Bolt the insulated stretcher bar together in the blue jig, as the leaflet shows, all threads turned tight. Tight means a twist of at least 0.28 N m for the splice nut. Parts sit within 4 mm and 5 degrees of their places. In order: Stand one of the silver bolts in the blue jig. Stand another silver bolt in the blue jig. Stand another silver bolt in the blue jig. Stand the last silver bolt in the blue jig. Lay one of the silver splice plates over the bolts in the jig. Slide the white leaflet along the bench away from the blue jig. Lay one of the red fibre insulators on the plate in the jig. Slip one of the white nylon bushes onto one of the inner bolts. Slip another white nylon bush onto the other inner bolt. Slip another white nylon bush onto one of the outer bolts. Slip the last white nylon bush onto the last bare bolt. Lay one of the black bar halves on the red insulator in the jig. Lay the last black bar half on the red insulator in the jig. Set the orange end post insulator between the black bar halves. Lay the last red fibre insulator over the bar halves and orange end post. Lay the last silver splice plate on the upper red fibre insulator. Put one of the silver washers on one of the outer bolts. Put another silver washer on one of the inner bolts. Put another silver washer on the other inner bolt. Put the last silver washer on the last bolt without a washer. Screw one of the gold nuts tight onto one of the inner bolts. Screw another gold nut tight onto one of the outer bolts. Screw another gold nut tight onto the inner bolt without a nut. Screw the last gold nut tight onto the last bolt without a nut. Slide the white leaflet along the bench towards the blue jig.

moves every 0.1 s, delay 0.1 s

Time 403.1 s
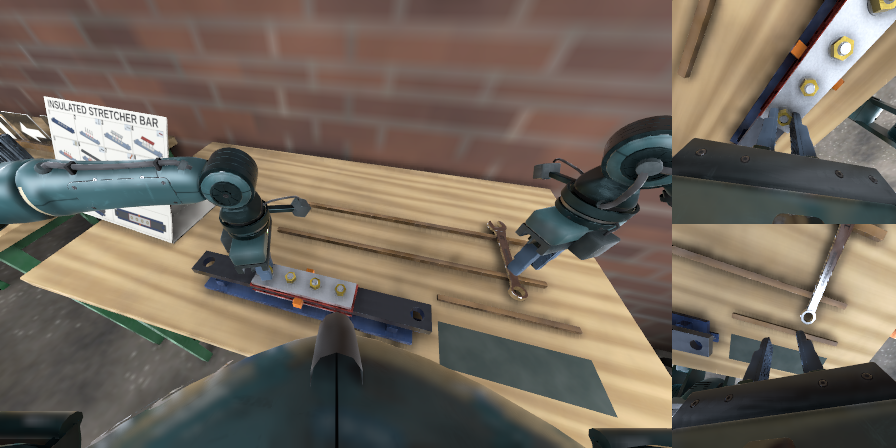C546 R583584306499600501597500526034e634540251 L466597311500600499497499400018e394539294 E500546

L501500500501554500500e499498500
L501500500501553500500
L500500501500554500500
L500500501500554499500
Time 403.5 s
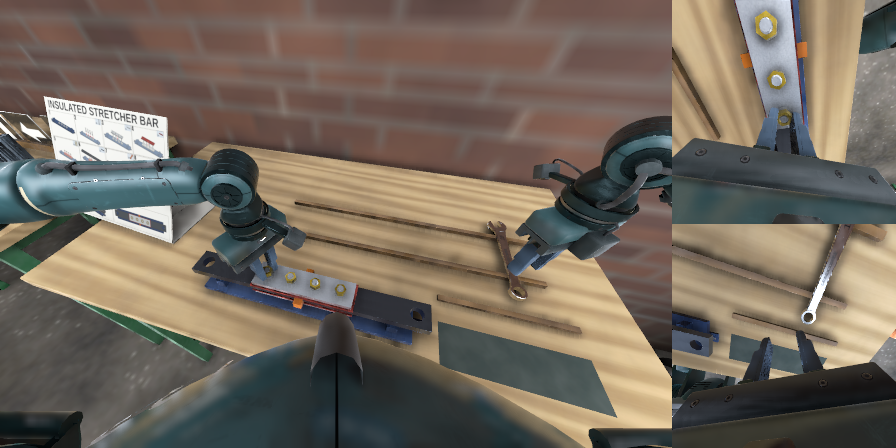C546 R583584306499600501597500526034e634540251 L466597311499600499419499441018e394539294 E500546

L500500501500554499500e499498500
L501500500500554500500
L501500500500553500500
L501500500500553499500
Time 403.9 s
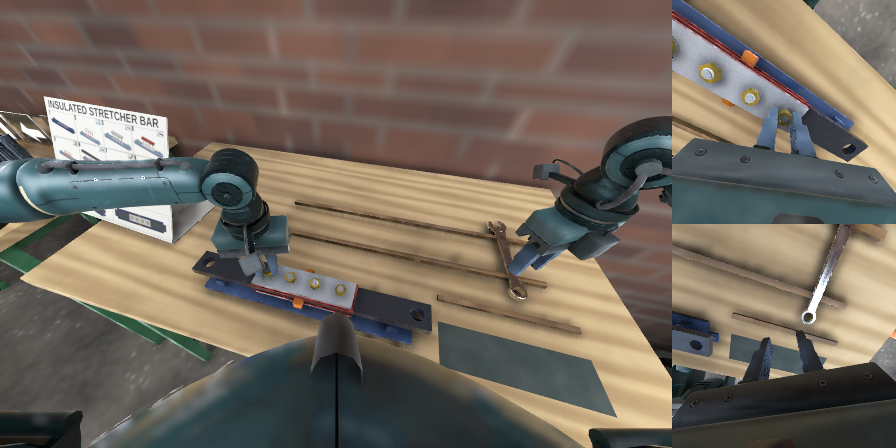C546 R583584306499600501597500526034e634540251 L466597311499600499400499508018e394539294 E500546

L500500500500553499500e499499500
L501500500500554499500
L501500500500554499500
L501500500500551499510
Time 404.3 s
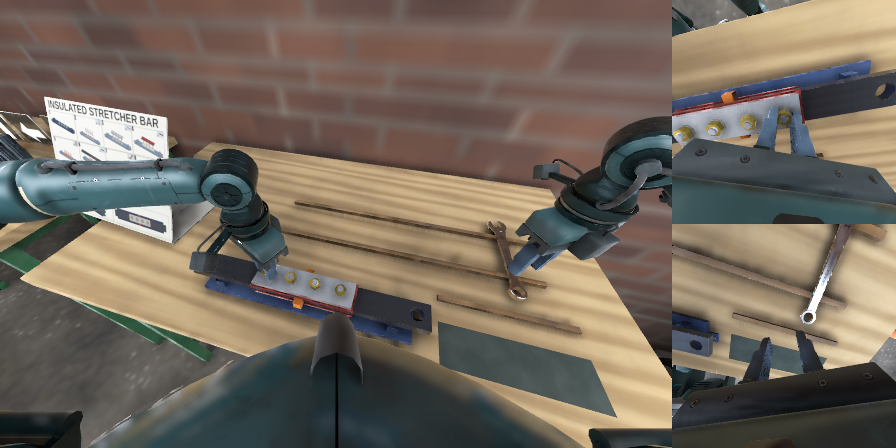C546 R583584306499600501597500526034e634540251 L466597311500600500436500576018e394539294 E500546

L501500500500532499500e499498500
L500500500500512500500
hold
L499500500500496500500
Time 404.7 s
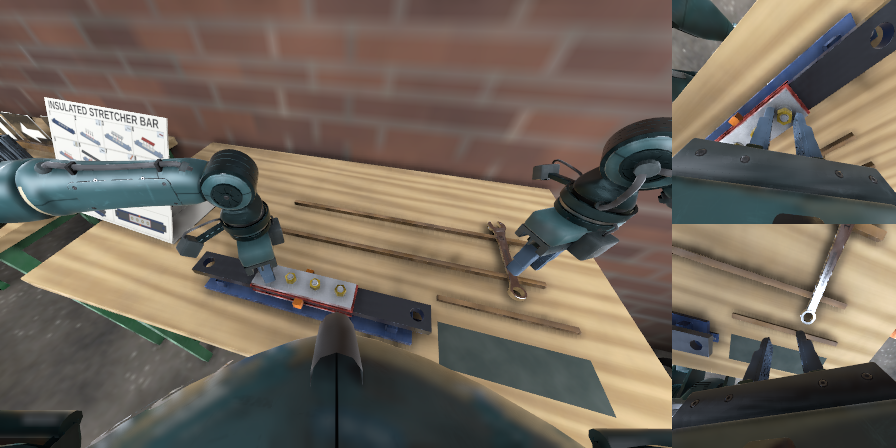C546 R583585306499600501597500526034e634540251 L466598311500600500461500592028e394539294 E500546

L500500500500477500500
L500500500500457500500
L500500500500448500500
L500500500500447500500e500499501
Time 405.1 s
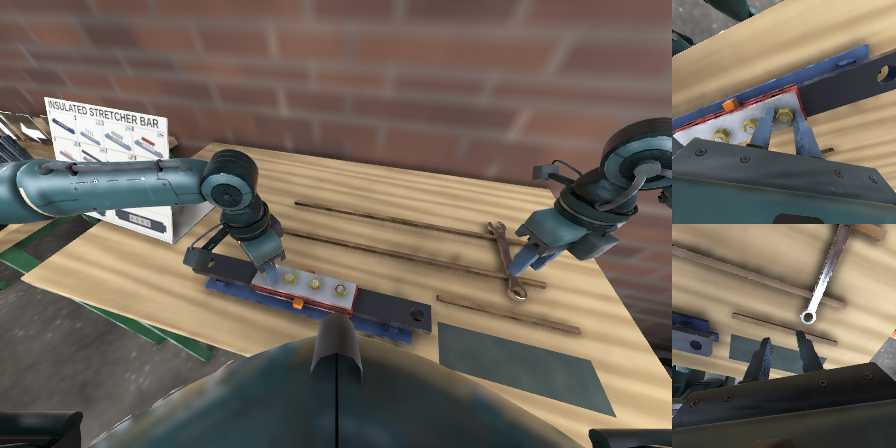C546 R583585306499600501597500526034e634540251 L466598311500600500419500559028e394540294 E500546

L500500500501447500500
L500500500501446500500
L500500500500446500500e500500501
L500500500500446500500
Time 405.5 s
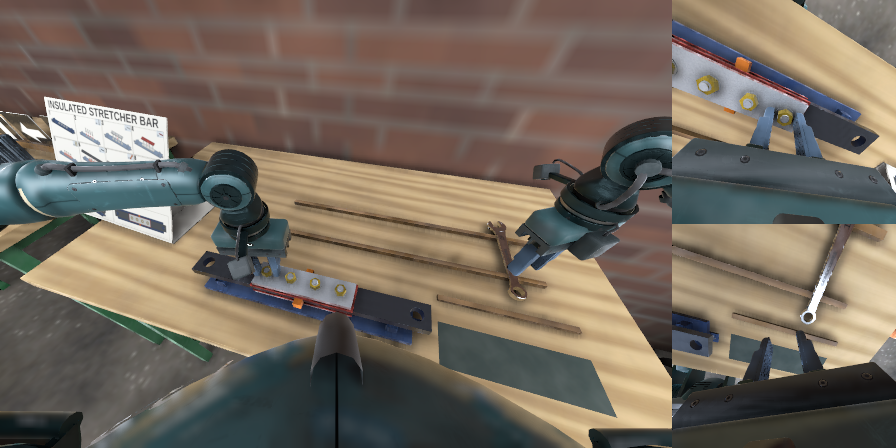C546 R583584306499600501597500526034e634540251 L466597311500600500401500483028e394539294 E500546

L500500500500446500500
L500500500500447500500e500499501
L500500500500446500500
L500500500500446500500
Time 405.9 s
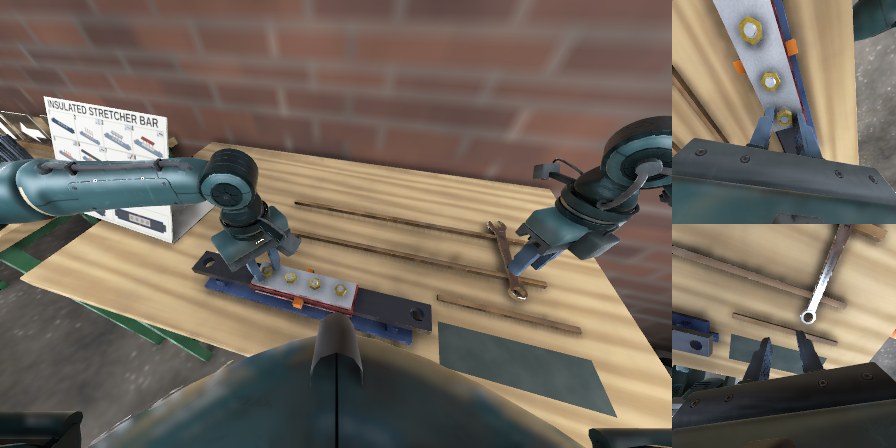C546 R583584306499600501597500526034e634540251 L466597311500600500444500417028e394539294 E500546

L500500500500446500500
L500500500500447500500e499498500
L500500500500447500500
L500500500500447500500
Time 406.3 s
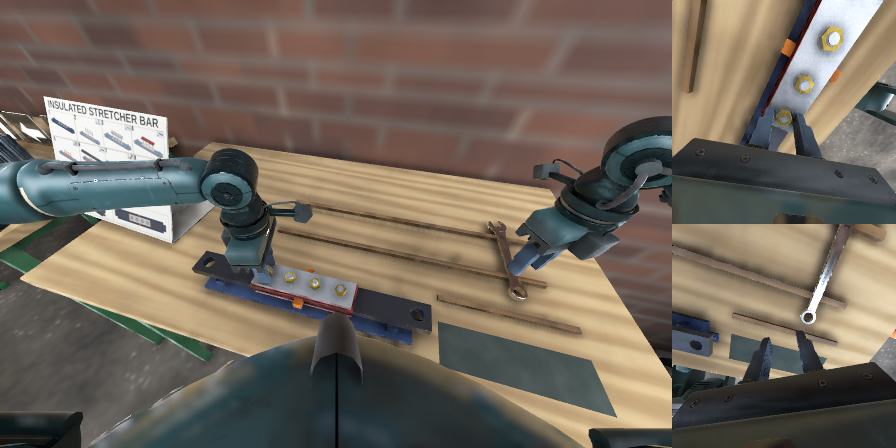C546 R583584306499600501597500526034e634540251 L466597311500600499521499402028e394539294 E500546

L500500500500447500500
L500500500500445500500
L500500500500446500500e500499500
L500500500500446500500
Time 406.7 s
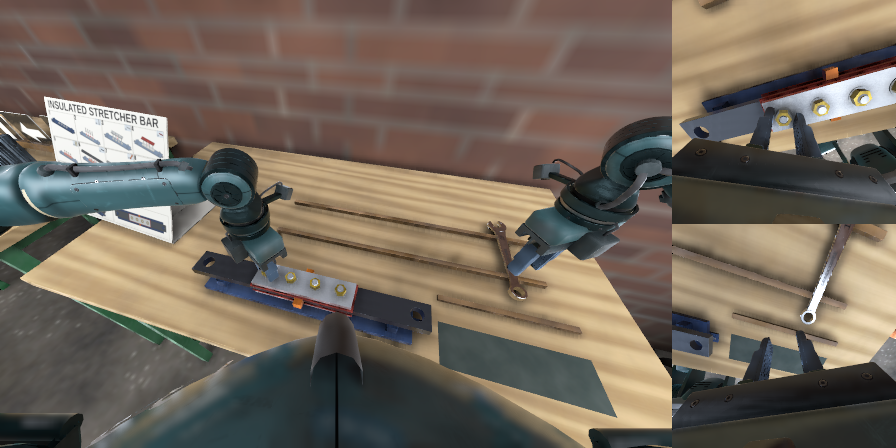C546 R583584306499600501597500526034e634540251 L466597311500600499590500457028e394540294 E500546

L500500500500446500500
L500500500500447500500
L500500500500446500500e500499500
L500500500500447500500
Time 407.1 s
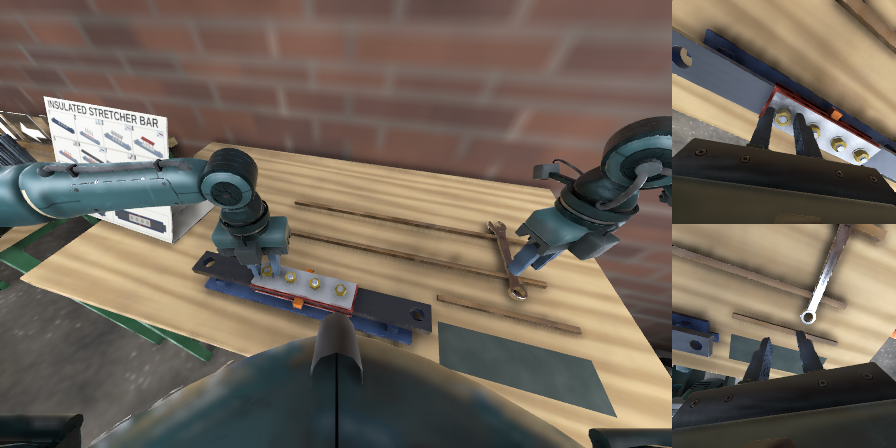C546 R583584306499600501597500526034e634540251 L466597311500600499597500525028e394540294 E500546

L500500500500447500500
L500500500500451500500
L500500500500469500500
L500500500500489500500
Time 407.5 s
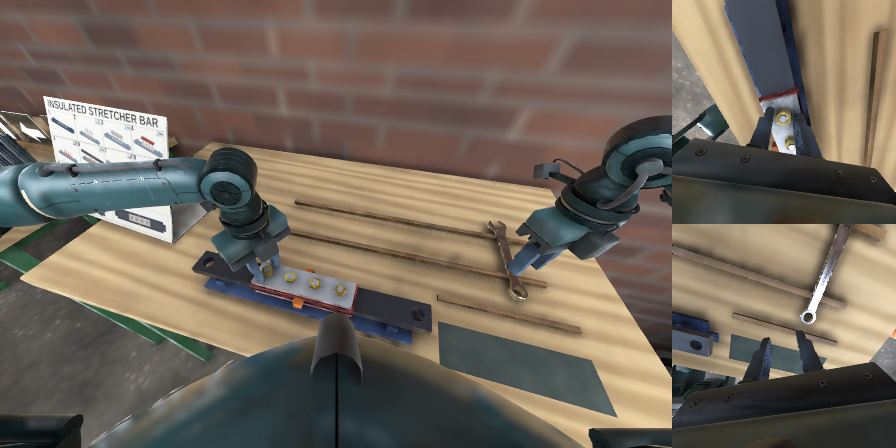C546 R583584306499600501597500526034e634540251 L466597311500600499561500579028e393541294 E500546

hold
L500500500501500500472
hold
hold
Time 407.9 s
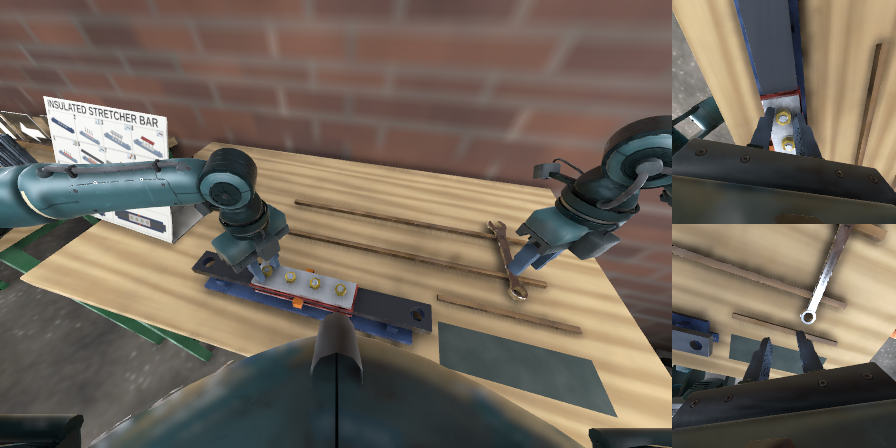C546 R583584306499600501597500526034e634540251 L466597311500600500559500581020e393541294 E500546

hold
hold
hold
L500500500500522500500e500497500
L500500500500545500500
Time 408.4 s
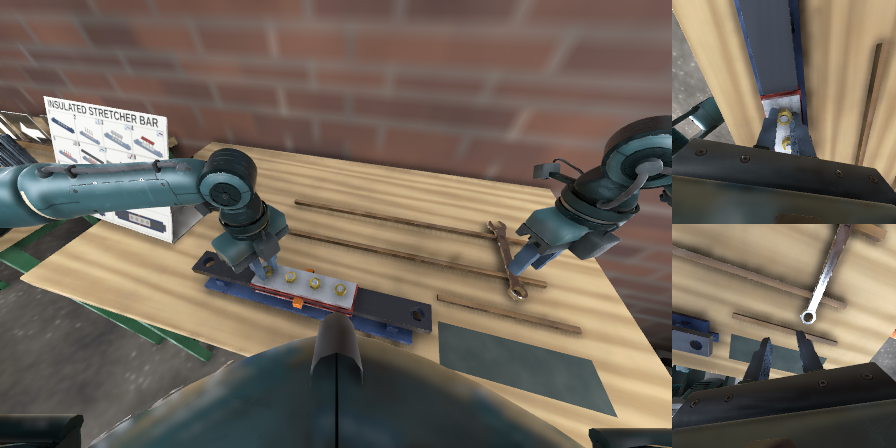C546 R583584306499600501597500526034e634540251 L466597311500600500569500572018e393540294 E500546

L500500500500553500500
L500500501500553500500
L500500501500554500500e502497501
L500500501500554500500
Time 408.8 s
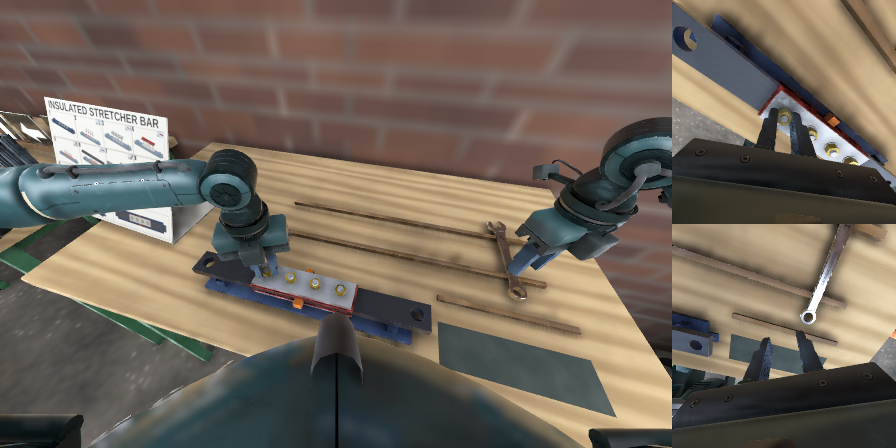C546 R583585306499600501597500526034e634540251 L466597311500600499600500501018e393540294 E500546

L500500501500554500500
L500500500501554500500
L501500500501554500500
L501500500500554500500e500496501
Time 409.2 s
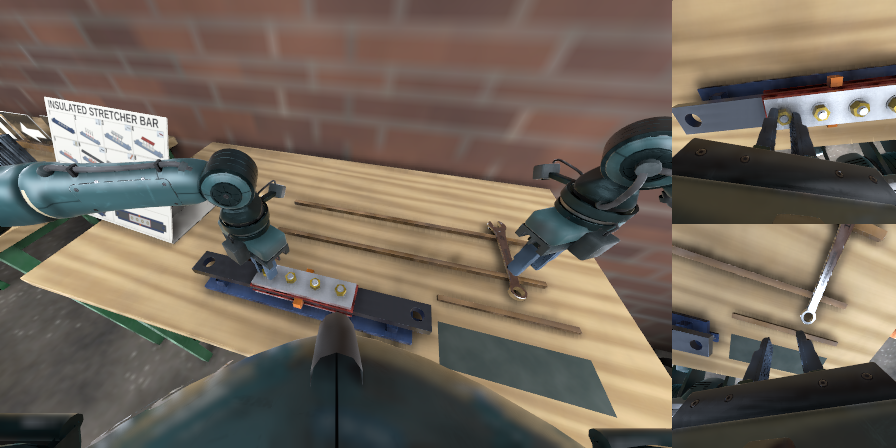C546 R583584306499600501597500526034e634540251 L466597311500600499569500428018e394540294 E500546

L500500501500553500500
L500500501500553500500
L500500501500554500500
L501500500501554499500
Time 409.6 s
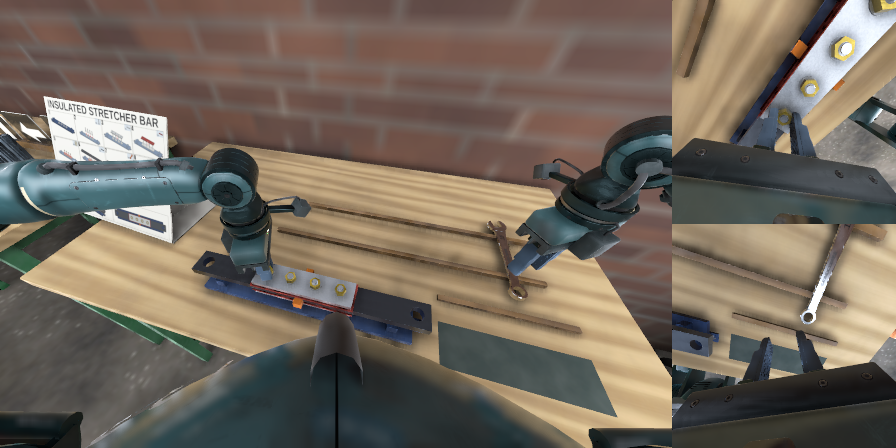C546 R583584306499600501597500526034e634540251 L466597311499600499486499401018e394540294 E500546

L501500500501554499500e498498499
L501500500500553500500
L501500501500554500500
L500500501500554499500
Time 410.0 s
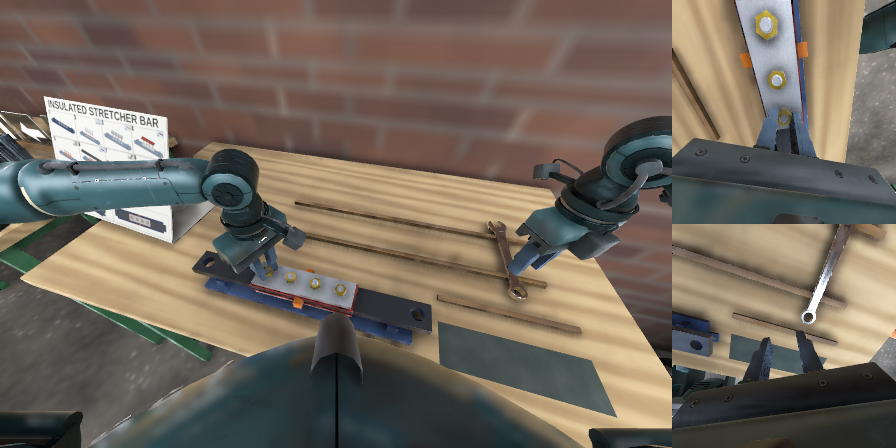C546 R583584306499600501597500526034e634540251 L466597311499600499419499441018e394539295 E500546

L500500500500554499500e498498499
L501500500501553499500
L501500500501554500500
L501500501500554500500
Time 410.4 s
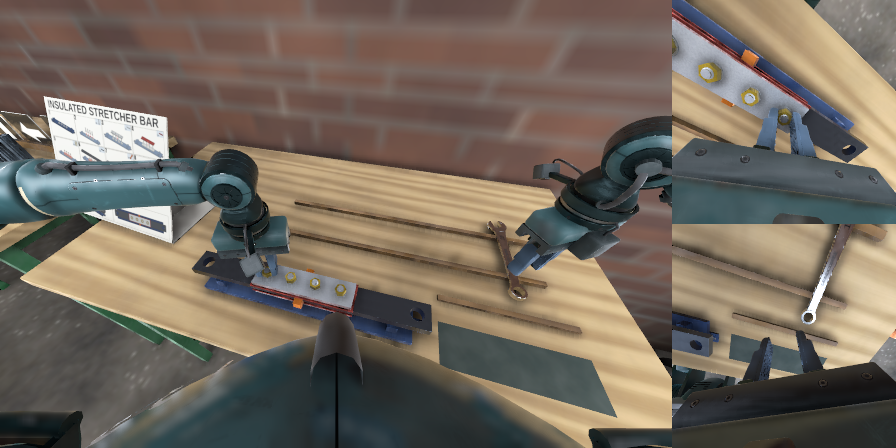C546 R583584306499600501597500526034e634540251 L466598311499600500402499518018e394539294 E500546

L501500501500554499500e499499500
L500500500500553499500
L500500500500554499500
L501500500500551500510
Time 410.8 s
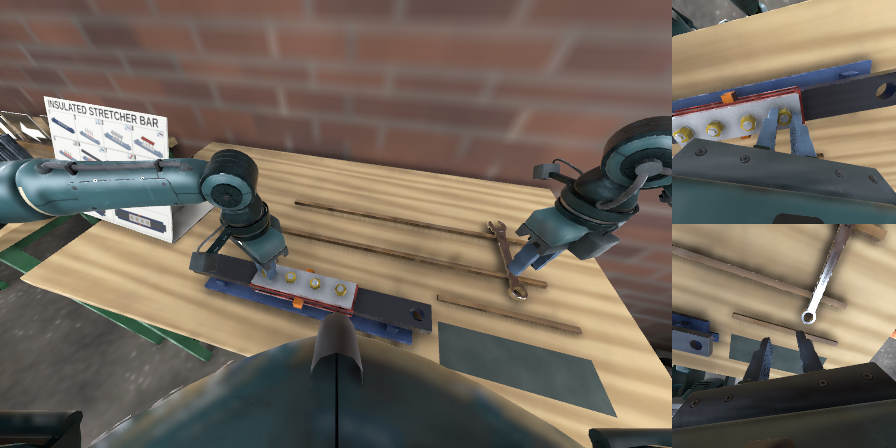C546 R583584306499600501597500526034e634540251 L466598311500600500436500577018e394539294 E500546

L501500500500532500500e500498501
hold
hold
L499501500500496500500
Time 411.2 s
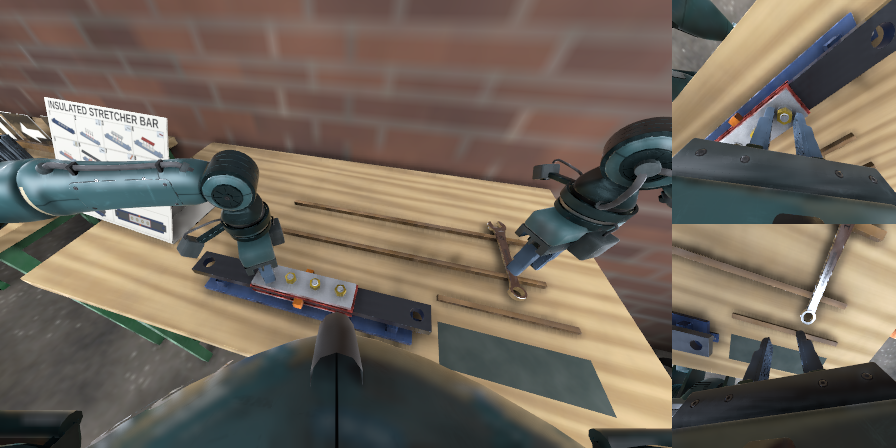C546 R583585306499600501597500526034e634540251 L466598311500600500459500591028e394539294 E500546

L499500500500478500500
L500500500500458500500
L500500500500448500500e500500501
L500500500500447500500
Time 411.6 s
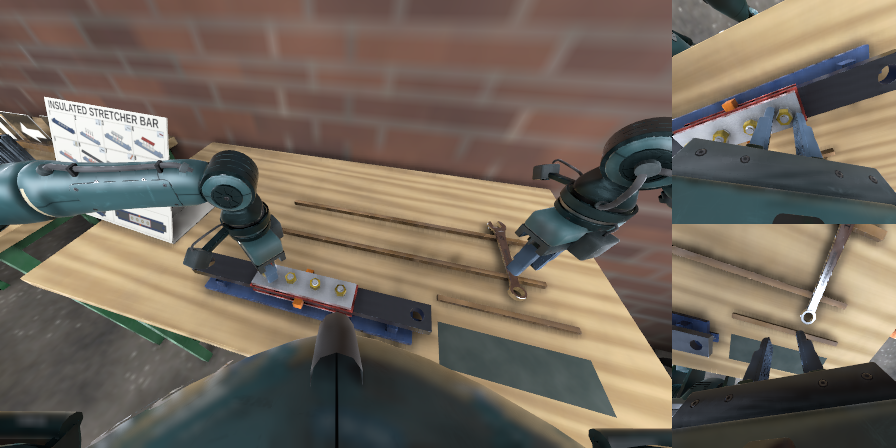C546 R583584306499600501597500526034e634539251 L466598311500600500414500551028e394539294 E500546

L500500500500446500500
L500500500500446500500e500499501
L500500500501446500500
L500500500501446500500
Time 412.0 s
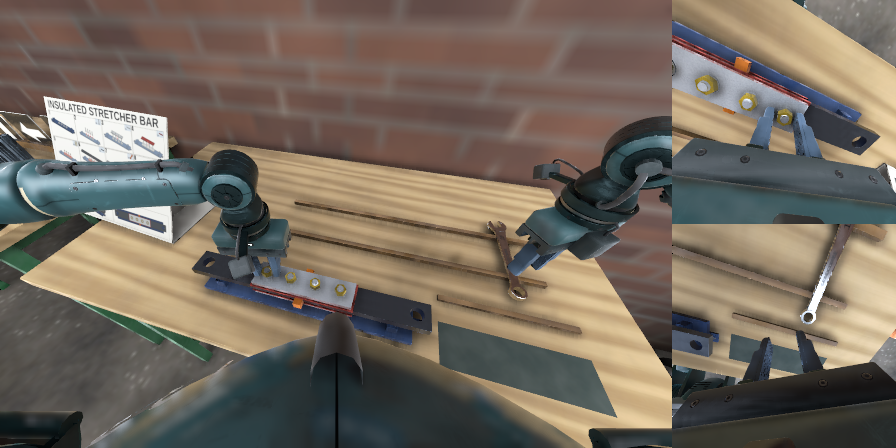C546 R583584306499600501597500526034e634540251 L466598311500600500404500473028e394539294 E500546

L500500500500447500500
L500500501500447500500e500498501
L500500500500446500500
L500500500500447500500
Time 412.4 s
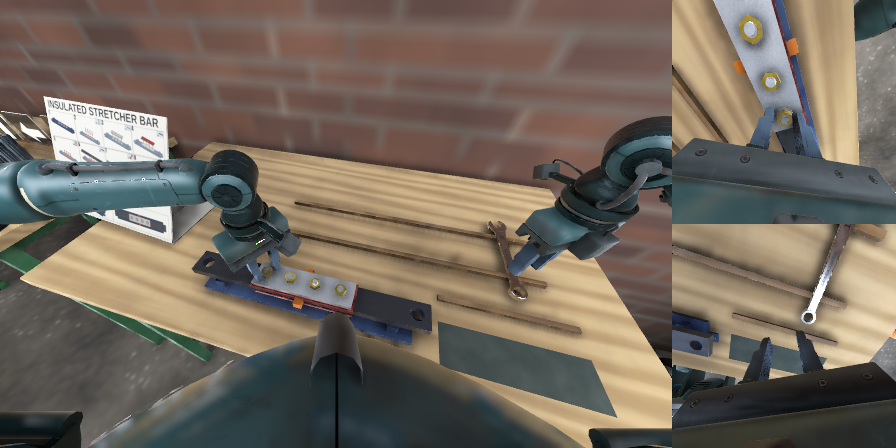C546 R583584306499600501597500526034e634540251 L466598311500600500444500417028e394539294 E500546

L500500499500446500500
L500500500500447500500
L500500500500447500500e499497500
L500500500500446500500
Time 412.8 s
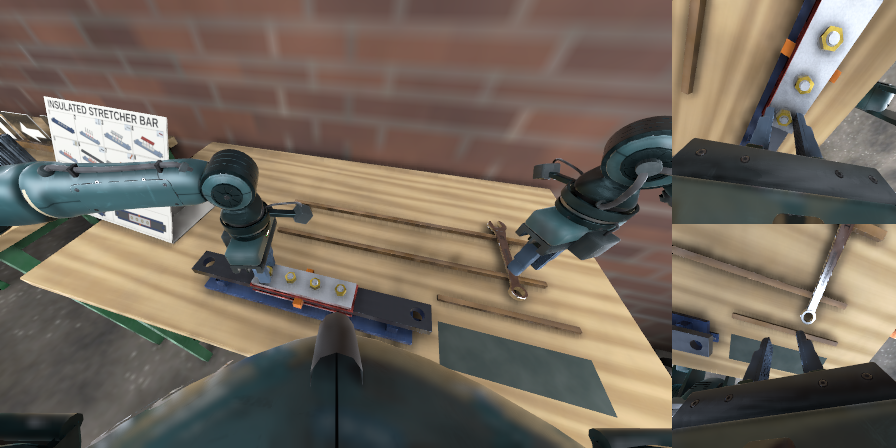C546 R583584306499600501597500526034e634540251 L466598311500600499530500405028e394540294 E500546

L500500500500446500500
L500500500500446500500
L500500500500447500500
L500500500500446500500e500499500
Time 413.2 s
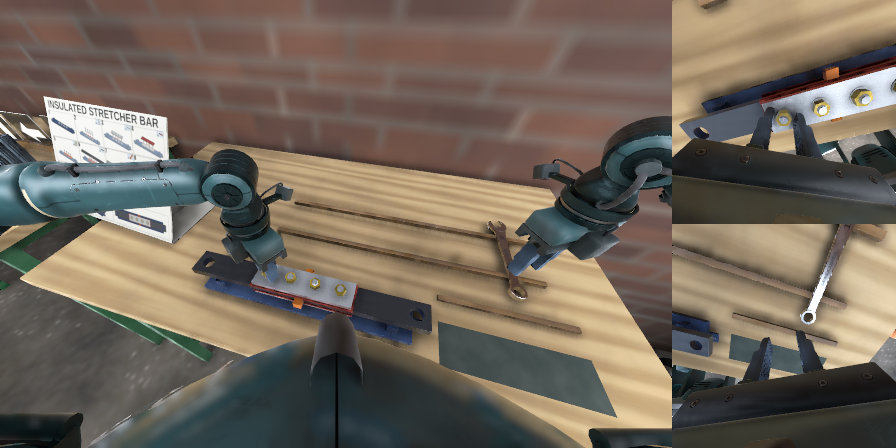C546 R583584306499600501597500526034e634540251 L466598311500600499585500447028e394540294 E500546

L500500500500446500500
L500500500500446500500
L500500500500446500500
L500500500501446500500e500498500
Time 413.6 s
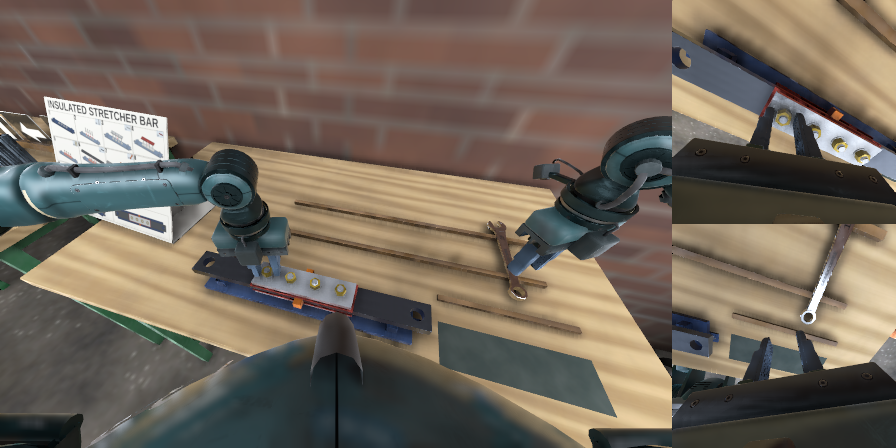C546 R583584306499600501597500526034e634540251 L466598311500600499597500525028e394541294 E500546

L500500500501447500500
L500500500500450500500
L500500500500468500500
hold
